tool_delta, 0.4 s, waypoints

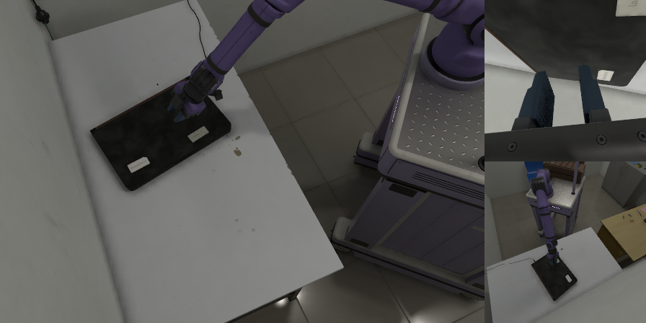R -212 1022 712, -56 83 -4, 50 30 -81, 30. Camera 1138, -1 88 47, 100 1 0

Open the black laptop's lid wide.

R469590516525528489500
